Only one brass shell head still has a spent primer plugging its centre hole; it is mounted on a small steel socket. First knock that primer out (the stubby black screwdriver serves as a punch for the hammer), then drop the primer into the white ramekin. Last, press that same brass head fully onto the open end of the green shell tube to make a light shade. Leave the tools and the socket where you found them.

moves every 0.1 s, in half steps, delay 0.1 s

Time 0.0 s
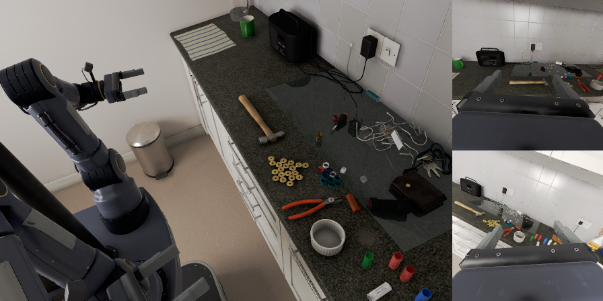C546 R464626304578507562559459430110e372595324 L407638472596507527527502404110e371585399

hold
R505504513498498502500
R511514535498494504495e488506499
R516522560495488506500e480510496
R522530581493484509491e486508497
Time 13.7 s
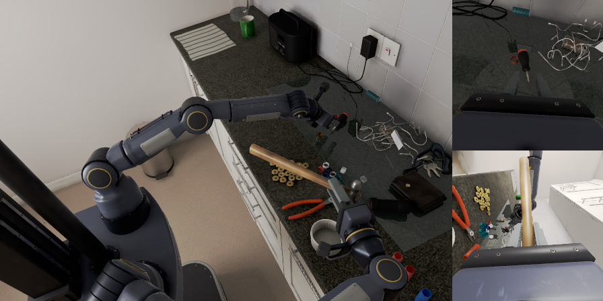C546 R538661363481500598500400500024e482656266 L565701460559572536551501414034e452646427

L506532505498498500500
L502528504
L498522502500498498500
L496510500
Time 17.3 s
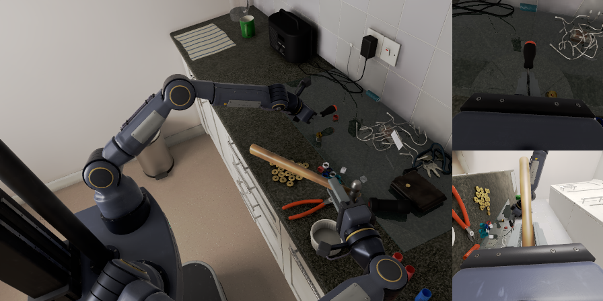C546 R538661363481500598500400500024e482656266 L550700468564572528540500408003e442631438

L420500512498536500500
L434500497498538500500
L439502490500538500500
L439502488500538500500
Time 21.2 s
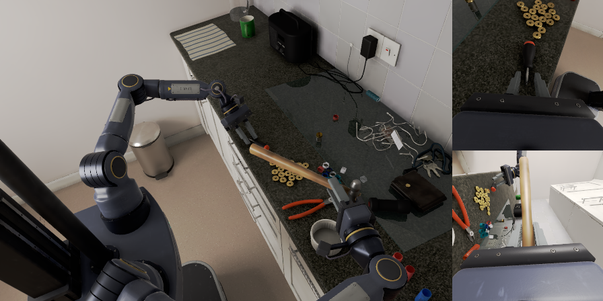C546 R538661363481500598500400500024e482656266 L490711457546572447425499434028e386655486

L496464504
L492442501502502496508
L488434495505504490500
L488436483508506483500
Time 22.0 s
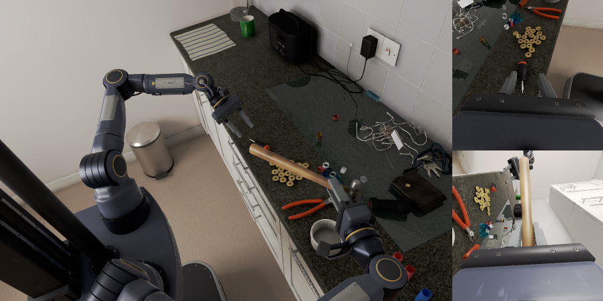C546 R538661363481500598500400500024e482656266 L487693451557565450422523441045e376647485

L484468456513512467500e466500499
L484466456514510465500e466510501
L484466456514510465500
L482466456513512467504
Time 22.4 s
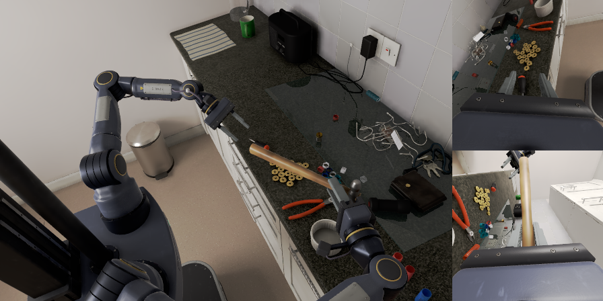C546 R538661363481500598500400500024e482656266 L484686441568555452427548451048e367647485

L484466456513512467500
L484466456513512467503
L482466454514512465500
L482466454514512465500
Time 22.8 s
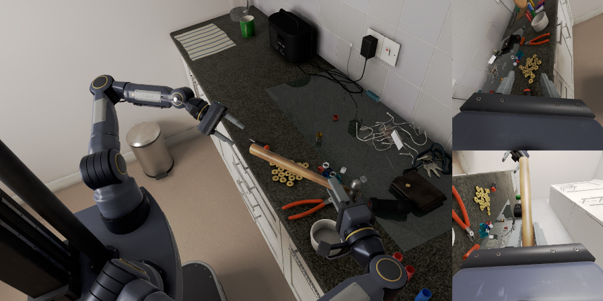C546 R538661363481500598500400500024e482656266 L480679432576542451438569464055e362651485

L482466454513512467500
L482466456513510467505
L480466456513510467500
L486466454515512467500
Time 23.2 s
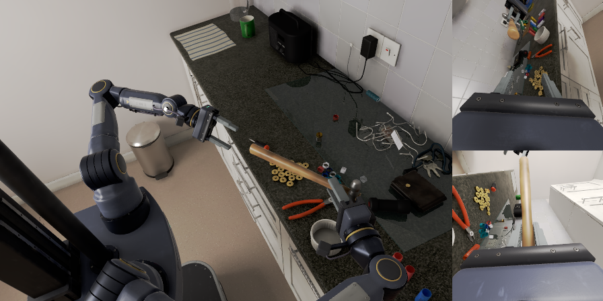C546 R538661363481500598500400500024e482656266 L477672422581527448456586476060e358656485

L496470455515512467500e518516506
L509472455513512467500e533512507
L523474452513512467500e555516510
L535476455513510467500e569520509
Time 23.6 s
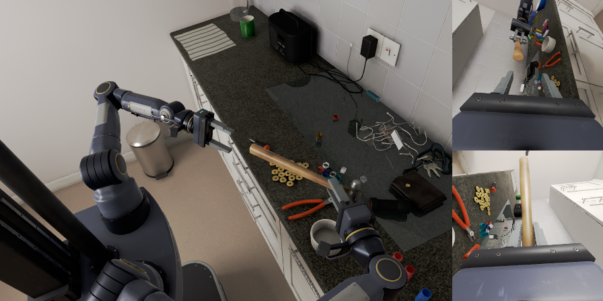C546 R538661363481500598500400500024e482656266 L478665412581513443477597490060e362659486

L538480460511510469500e570522507
L533484467511508475500e566522501
L527488475508506483500e550522501
L514492485505504490500e530514499
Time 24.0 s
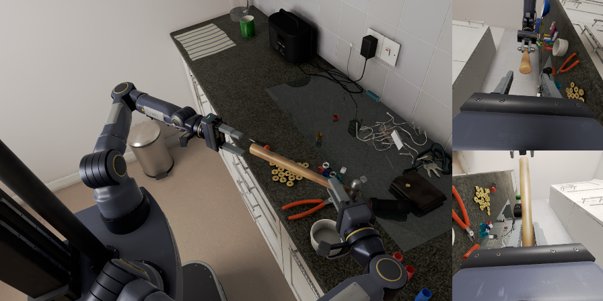C546 R538661364481500598500400500024e482656266 L486662404579502438497600499060e376663488

L505496494
L498498498500500498500
hold
hold
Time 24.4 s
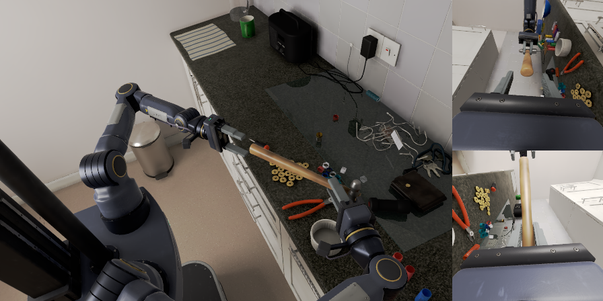C546 R538661363481500598500400500024e482656266 L487661403578500437500600501060e380665488

hold
hold
hold
L496500500
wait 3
L513496489500500500494
L532496479500502500492
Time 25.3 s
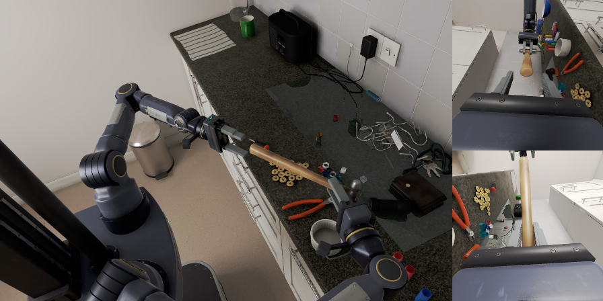C546 R538661363481500598500400500024e482656266 L487661403578500437500600500060e379665488

L546496466
L550498459e573418473
L551496457
L548496461
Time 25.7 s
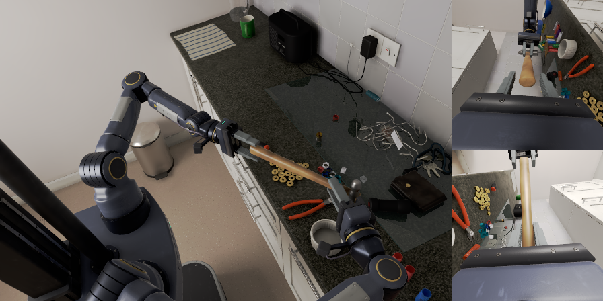C546 R538661363481500598500400500024e482656266 L500661394577500436500600500052e396648482

L537498470
L526500479
L511498487
L500498496
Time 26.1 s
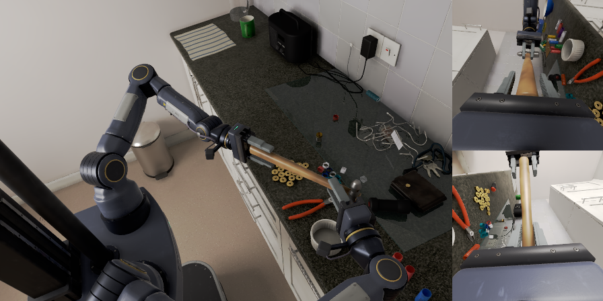C546 R538661363481500598500400500024e482656266 L506661389577500436500600500052e404642478

hold
L498498502500500500460
L498498500500500500460
L496498500500500500460
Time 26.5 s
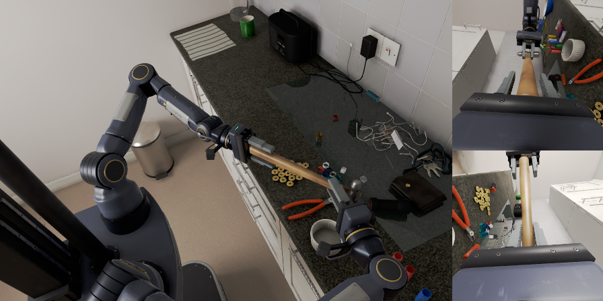C546 R538661363481500598500400500024e482656266 L506661388577500437500600501052e405642477

hold
L498498502500500500460
hold
L498500500
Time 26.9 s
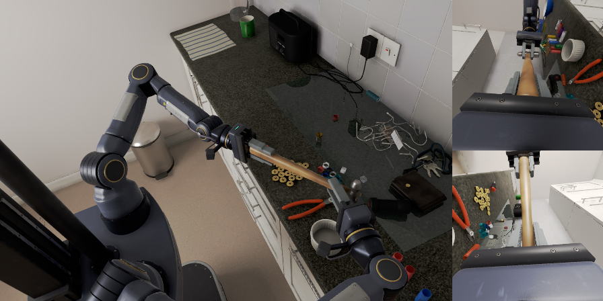C546 R538661363481500598500400500024e482656266 L506661389577501436500600501032e405641477

hold
hold
L496498500
hold
hold
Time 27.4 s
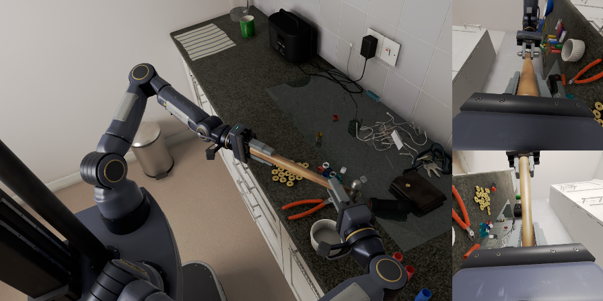C546 R538661363481500598500400500024e482656266 L506661388577500437500600500032e405641477

hold
R498498500500500500539
hold
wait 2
L498494500498500498500
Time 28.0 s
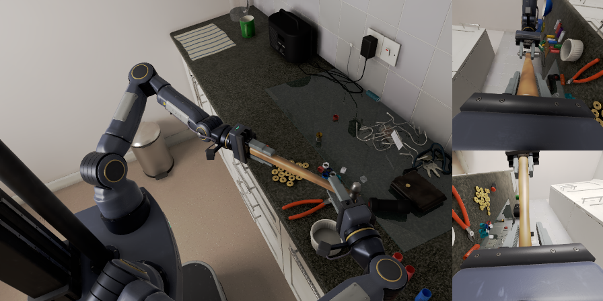C546 R538661363481500598500400500044e482656266 L506662389577502437498600502033e405641477

hold
L498492500
hold
hold
hold
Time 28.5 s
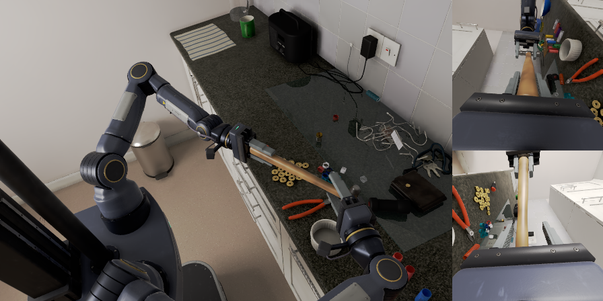C546 R538661363481500598500400500063e482656266 L506661389577503437497600502032e404640477

hold
R500498482
R504498462
R507498446
R508498442
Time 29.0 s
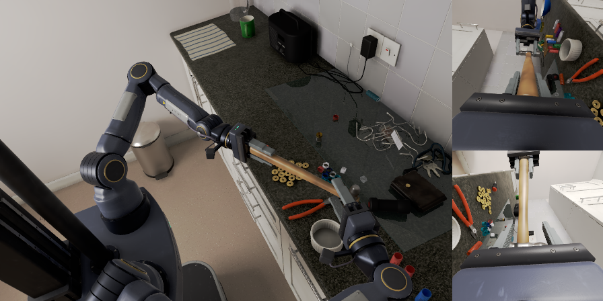C546 R539661358481500598500400500063e481656264 L506661389577503437497600502032e404640477

R505498452
R504498464
R502498482
hold
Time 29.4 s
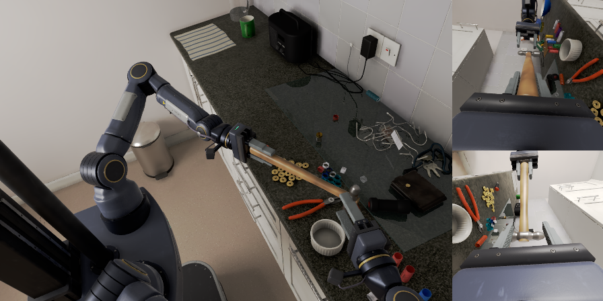C546 R541661348481500598500400500063e479656262 L506661388577503437497600502032e404640477

hold
R496498504 L496494504
R489500513499496494500 L496490522495500493500e490552523
R483502526499490486497 L495484546493498491500e474592540
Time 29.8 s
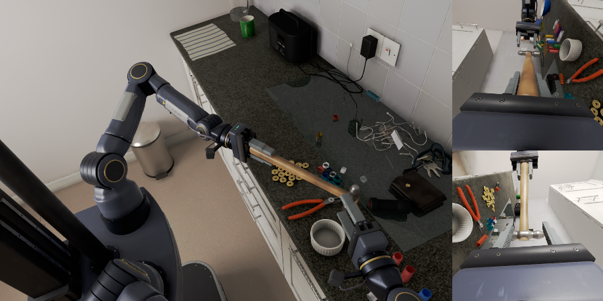C546 R541661348481500598500400500063e479656262 L506661389577503436497600502032e404640477

R476504542498484480500 L495478572489496487500
R471506549496482476500 L495474590489494485500e460710534
R468506555497480472500 L496468604489492485500e467710507
R468508557497478470500 L493464608488494483500e475678485
